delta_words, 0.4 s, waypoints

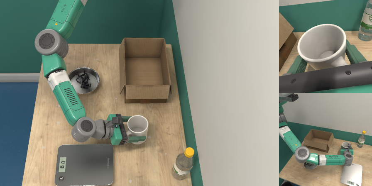R 63 1052 537, 90 37 23, 27 -7 -96, 77. Camera 1163, 5 83 56, 100 -6 0

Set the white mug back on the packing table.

R right 33 down 38 near 22 tipaway 4 cw 2 tipleft 2 close 10
